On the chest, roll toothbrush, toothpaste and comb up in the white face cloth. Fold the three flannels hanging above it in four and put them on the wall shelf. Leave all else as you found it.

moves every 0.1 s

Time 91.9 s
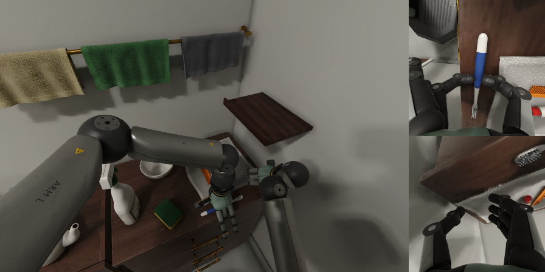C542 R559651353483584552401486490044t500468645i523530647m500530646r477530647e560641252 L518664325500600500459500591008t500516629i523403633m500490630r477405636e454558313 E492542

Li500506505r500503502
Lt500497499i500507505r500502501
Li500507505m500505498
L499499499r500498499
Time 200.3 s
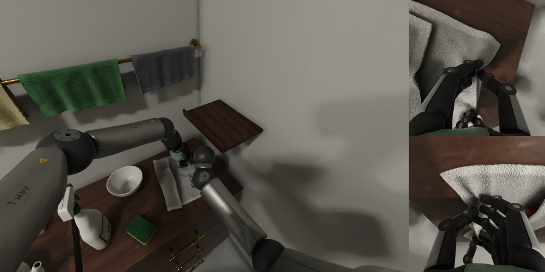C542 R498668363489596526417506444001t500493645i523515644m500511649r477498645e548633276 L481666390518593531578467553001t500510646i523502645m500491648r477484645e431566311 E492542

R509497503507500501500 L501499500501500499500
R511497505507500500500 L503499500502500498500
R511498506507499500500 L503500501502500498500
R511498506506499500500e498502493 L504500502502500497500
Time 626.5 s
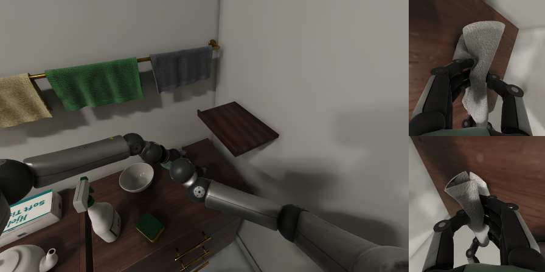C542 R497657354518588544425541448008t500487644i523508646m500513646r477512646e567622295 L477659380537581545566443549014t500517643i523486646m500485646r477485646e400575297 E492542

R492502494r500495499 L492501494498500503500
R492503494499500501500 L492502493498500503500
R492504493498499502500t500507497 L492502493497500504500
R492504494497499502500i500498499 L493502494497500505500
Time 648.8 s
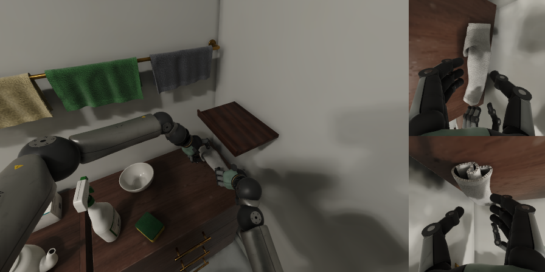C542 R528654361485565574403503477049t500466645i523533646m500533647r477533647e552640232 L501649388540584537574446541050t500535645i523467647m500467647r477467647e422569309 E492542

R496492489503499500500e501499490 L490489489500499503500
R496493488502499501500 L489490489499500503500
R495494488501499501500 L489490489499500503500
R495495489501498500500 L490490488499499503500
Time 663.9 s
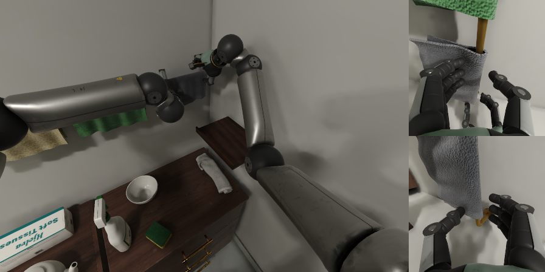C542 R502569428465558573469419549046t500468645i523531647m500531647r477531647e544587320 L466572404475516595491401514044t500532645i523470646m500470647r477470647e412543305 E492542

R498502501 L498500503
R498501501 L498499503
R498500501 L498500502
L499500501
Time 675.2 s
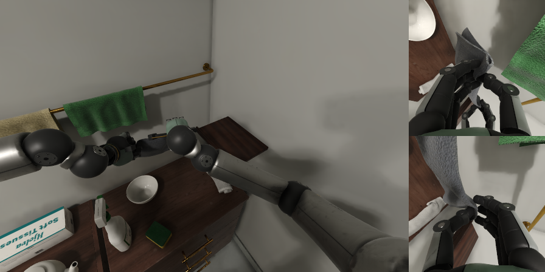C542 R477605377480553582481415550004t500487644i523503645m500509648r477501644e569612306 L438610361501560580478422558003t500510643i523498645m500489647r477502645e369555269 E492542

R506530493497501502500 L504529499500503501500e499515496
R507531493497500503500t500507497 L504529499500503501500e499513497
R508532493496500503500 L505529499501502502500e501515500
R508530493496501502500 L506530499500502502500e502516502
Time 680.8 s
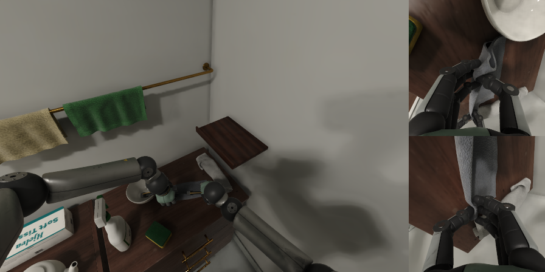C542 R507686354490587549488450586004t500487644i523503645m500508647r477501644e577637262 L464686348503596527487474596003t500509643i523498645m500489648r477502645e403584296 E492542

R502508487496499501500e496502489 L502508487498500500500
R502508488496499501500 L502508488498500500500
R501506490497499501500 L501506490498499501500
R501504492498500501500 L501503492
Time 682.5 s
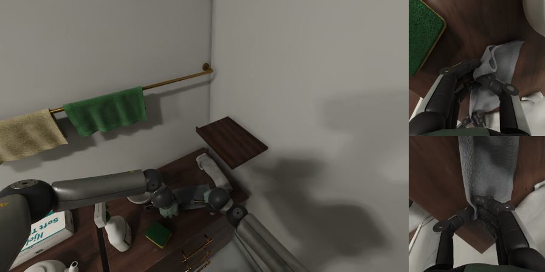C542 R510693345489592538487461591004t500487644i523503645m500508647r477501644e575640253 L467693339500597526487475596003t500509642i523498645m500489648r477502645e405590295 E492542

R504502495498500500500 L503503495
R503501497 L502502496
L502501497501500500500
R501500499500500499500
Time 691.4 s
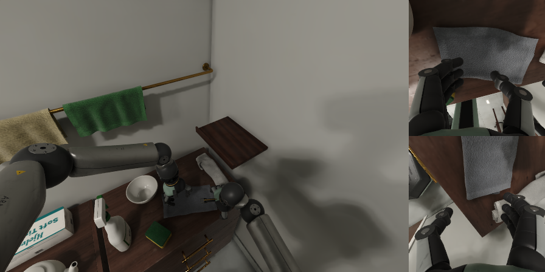C542 R520683341489594532483467593099t500441645i523558647m500558647r477558647e568641243 L475682347511599505596489526051t500536645i523466647m500466647r477467647e417572307 E492542

R494500503497500497500t500488500i500511500m500512500r500512500 L491495496500498498500
R495500504497500498500t500490500i500511499m500511500r500511499 L492494496501498498500
R495500504497500498500t500492500i500508500m500508500r500508500 L492494496501497498500
R495500504497500498500t500494500i500505500 L492494495501498498500
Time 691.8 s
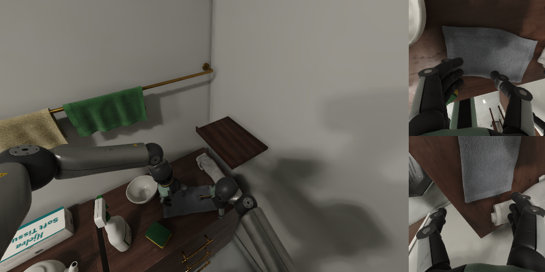C542 R518684343493596527482472594124t500429645i523571647m500571647r477571647e565641249 L471680346513599506595486529051t500536645i523466647m500466647r477467647e411571304 E492542

R495500504497500498500i500502500r500502500 L493494496501498498500
R495500504497500498500 L492494496501498498500
R495501504497500498500 L492494496500498498500
R496501503497500498500 L492494496500498498500
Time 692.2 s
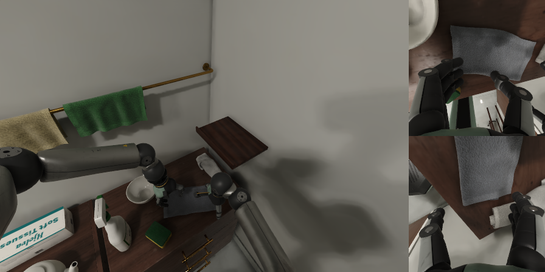C542 R515684345496597523481477595126t500426645i523572647m500572647r477572647e562640254 L468677345516598507593482532051t500536645i523466647m500466647r477467647e405570302 E492542

R496501503497500498500 L493494496
R495501504497500498500 L493494496501499499500
R495502504497499498500 L493494495501498498500
R495502504498499498500 L493494495
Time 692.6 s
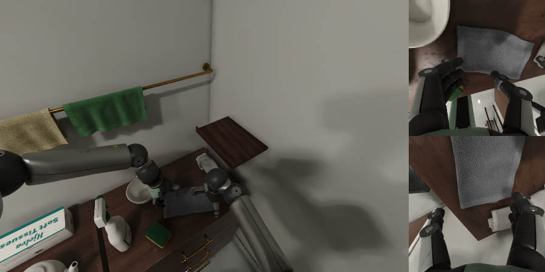C542 R513685346499598519480481596126t500426645i523572647m500572647r477572647e558640258 L465675344518598509592480533051t500536645i523466647m500466647r477467647e399569299 E492542

R496502503498499498500 L492494495500499499500
R496502503497500498500 L493494496501499499500
R496502503497500498500 L493494496501498498500
R496502504498499498500 L493494496
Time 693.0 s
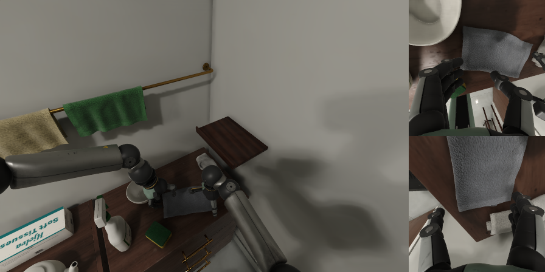C542 R511687348502599514479486597126t500426645i523572647m500572647r477572647e556638263 L461673342520597510591478535051t500536645i523466647m500466647r477467647e395568296 E492542

R496502503498499499500 L493494495500499499500
R496502503498499499500 L493494495500499499500
R496503503497499498500 L493494496501499499500
R496502503497500498500 L493493496501499499500
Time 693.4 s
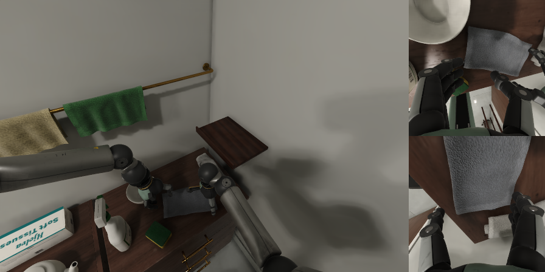C542 R509688350505599510477491597126t500426645i523572647m500572647r477572647e554637267 L458670341521597511590476536051t500536645i523466647m500466647r477467647e390566293 E492542

R496502504498500499500 L493493496500499499500
R496503503498499499500 L493494495500499499500
R496502502498499499500 L494494495
R497502502498499499500 L494494495500499499500
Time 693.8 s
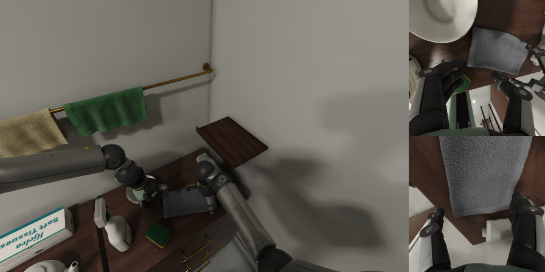C542 R507689352506600507476495597126t500426645i523572647m500572647r477572647e551636271 L455668339523597512589475538051t500536645i523466647m500466647r477467647e387565289 E492542

R498501502499499499500 L495495496
R499501501499500499500 L497496497500499500500
R500500500
hold
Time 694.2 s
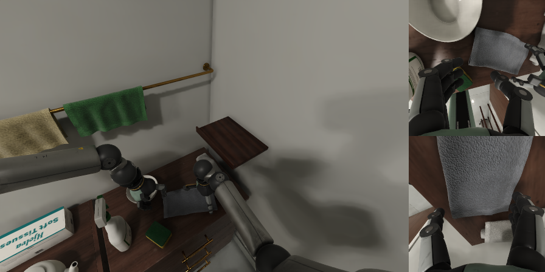C542 R507690352508600505476497597126t500426645i523572647m500572647r477572647e550635273 L453667338523597512589474539051t500536645i523466647m500466647r477467647e385564288 E492542

hold
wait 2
R502499499 L502499500
hold
hold
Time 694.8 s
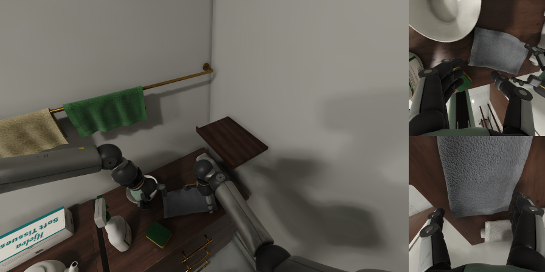C542 R507690352508600506476496597126t500426645i523572647m500572647r477572647e550635273 L453667339523597512589474539051t500536645i523466647m500466647r477467647e385564288 E492542

hold
R501501500
R501502500
R501504500499500500500
R501505500498500501500
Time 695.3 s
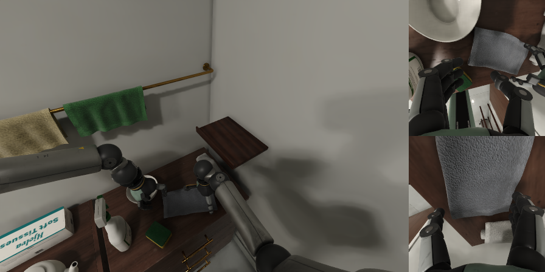C542 R507691352508600505476497597126t500426645i523572647m500572647r477572647e550634274 L453667339523597512589474539051t500536645i523466647m500466647r477467647e385564288 E492542

R501506500
R500506500499499501500
R500506500498500501500
R500505500
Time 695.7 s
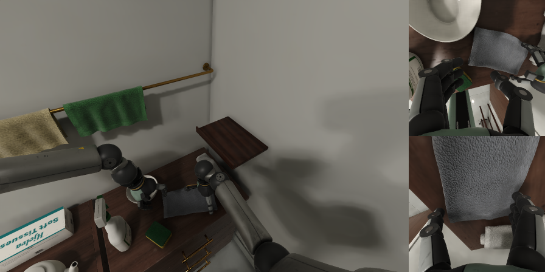C542 R507694353506600502475500597126t500426645i523572647m500572647r477572647e549634274 L453667339523597512589474539051t500536645i523466647m500466647r477467647e385564288 E492542

R501504500499500500500
R501503500
hold
hold
hold
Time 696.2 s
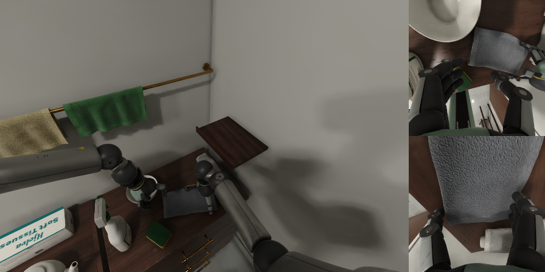C542 R507696353506600501475501597126t500426645i523572647m500572647r477572647e549633275 L453667339523597512589474539051t500536645i523466647m500466647r477467647e385564288 E492542

R501501499500500501500
hold
R501501499501500501500
R501502499
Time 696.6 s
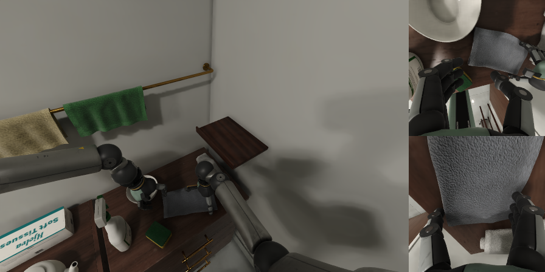C542 R507696353505600502475499597126t500426645i523572647m500572647r477572647e549634275 L453667339523597512589474539051t500536645i523466647m500466647r477467647e385564288 E492542

hold
hold
R501500498t500501500i500499500m500499500r500498500
R502500497t500504500i500495500m500495500r500495500
R502500497t500508500i500491500m500492500r500492500
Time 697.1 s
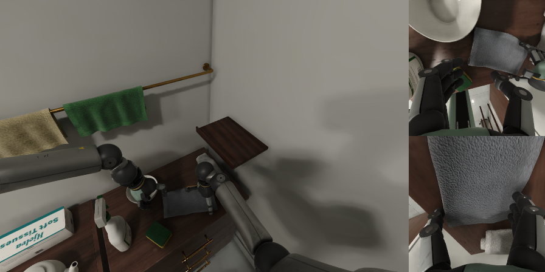C542 R507697353505600502475499597125t500428646i523572646m500570647r477570647e550634274 L453667339523597512589474539051t500536645i523466647m500466647r477467647e385564288 E492542

R502500497t500510499i500489500m500490500r500490500
R501500497t500509499i500488500m500489500r500490500
R501500497t500508499i500494500m500495500r500496500
R502500497t500506500i500494501m500496500r500496500
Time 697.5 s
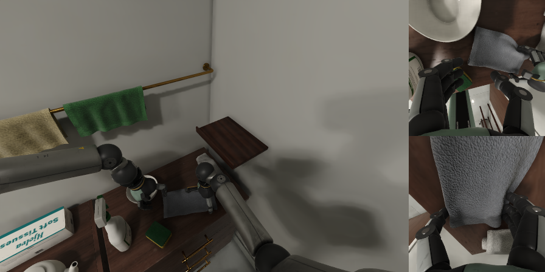C542 R507697352505600502475499597103t500439645i523560646m500559647r477559647e550634273 L453667339523597512589474539051t500536645i523466647m500466647r477467647e385564288 E492542

R502500497t500500501i500498501m500499500r500499500
R502500497t500499501i500495501m500496500r500496500
R502500497t500505502i500492501m500493501r500494501
R501500497t500508501i500490501m500492501r500493501
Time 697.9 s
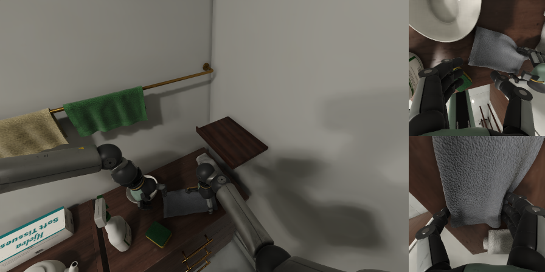C542 R508696351505600502475499597099t500440646i523558647m500556647r477556647e550635273 L453667339523597512589474539051t500536645i523466647m500466647r477467647e385564288 E492542

R501500497t500508500r500494500
Rt500506500i500493500m500495500r500495500
Rt500505500i500494500m500495500r500496500
Rt500504500i500494500m500495500r500496500
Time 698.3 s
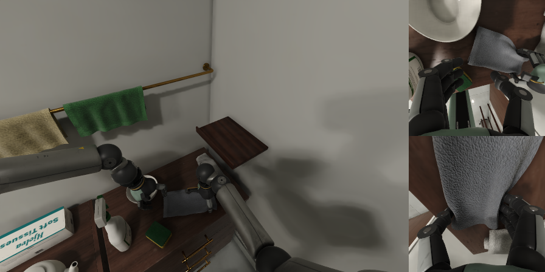C542 R507696351505600503475499597085t500448647i523551647m500551647r477550647e550635272 L453667339523597512589474539051t500536645i523466647m500466647r477467647e385564288 E492542

Rt500502499i500495500
Rm500497500r500497500
Rt500499499i500496500m500497500
hold
R502501497t500494500i500503501m500504500r500505500
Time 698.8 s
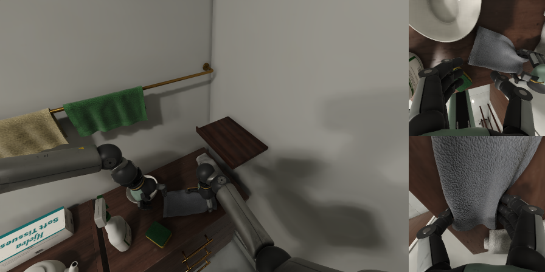C542 R507696351505600502475499597080t500449646i523548647m500547647r477547647e550635272 L453667339523597512589474539051t500536645i523466647m500466647r477467647e385564288 E492542

R502501496t500489501i500515502m500514501r500515501
R502500495t500482500i500521500m500520500r500521500
R502501496t500483499i500519499m500517499
R502501497i500515497m500516497r500511498
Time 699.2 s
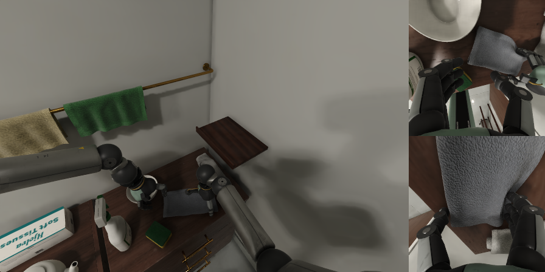C542 R508696350505600502475499597114t500433646i523566647m500565647r477565648e551636271 L453667339523597512589474539051t500536645i523466647m500466647r477467647e385564288 E492542

R502500497t500494499i500510498m500512498
R502500496m500509498
R502500496i500503499m500499500
R502499496i500499500m500495501
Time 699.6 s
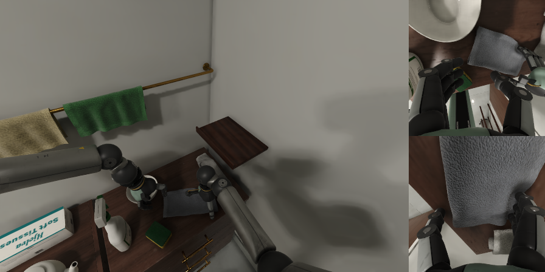C542 R508697348505600502475499597126t500428645i523577645m500576645r477571646e551636269 L453667339523597512589474539051t500536645i523466647m500466647r477467647e385564288 E492542

R502499496m500495501
R502500496i500497501
R502500496i500497501
Ri500496501m500499501
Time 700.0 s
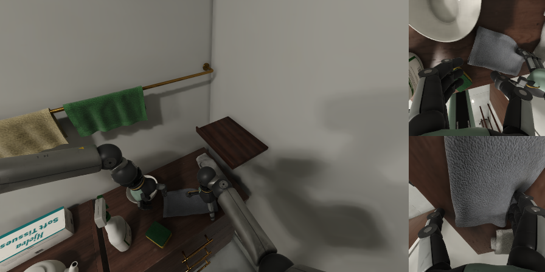C542 R509697347505600502475499597126t500427645i523575645m500572646r477571646e552637268 L453667339523597512589474539051t500536645i523466647m500466647r477467647e385564288 E492542

Ri500496501
Ri500496501m500498501
Ri500496501
R501499499
R501498497i500497501
R502496495i500497501
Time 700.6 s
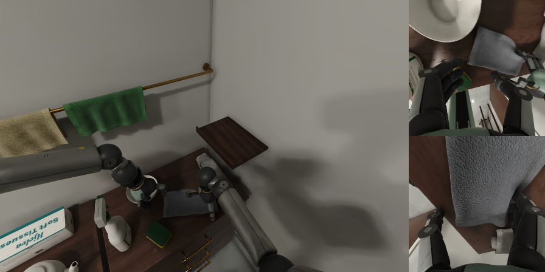C542 R509696346505600502475499597126t500427645i523571646m500571647r477571646e552637268 L453667339523597512589474539051t500536645i523466647m500466647r477467647e385564288 E492542

R503495492
R503496490i500499501m500500499
R503497488i500501500
R504498487m500501500
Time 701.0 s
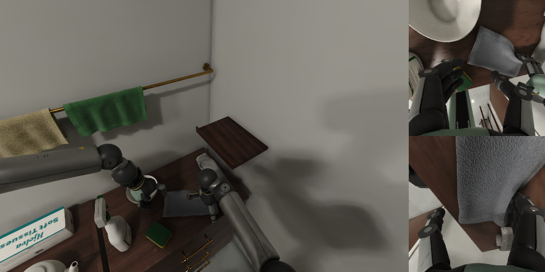C542 R510695342505600502475499597125t500427645i523570647m500570646r477571646e552638264 L453667339523597512589474539051t500536645i523466647m500466647r477467647e385564288 E492542

R504499487
R504499487i500501500
R504499487
R504499487
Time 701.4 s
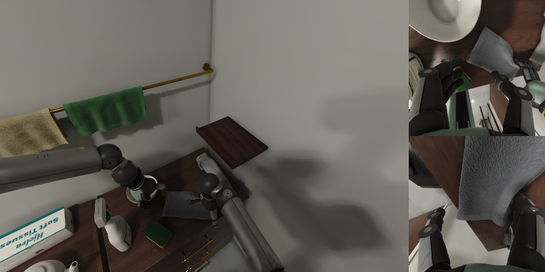C542 R511695337505600502475499597126t500427645i523571647m500571647r477571646e554639259 L453667339523597512589474539051t500536645i523466647m500466647r477467647e385564288 E492542

R504500487499500501500
R504499487499500502500
R504499487499500503500
R504500487
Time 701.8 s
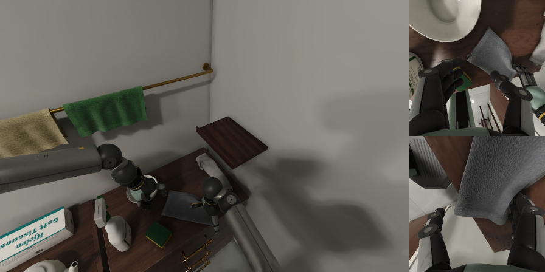C542 R512695331502600501475500597126t500427645i523572647m500571647r477571646e554640252 L453667339523597512589474539051t500536645i523466647m500466647r477467647e385564288 E492542

R504499487500500502500
R505499486
R504497487502500502500
R504495489503500502500
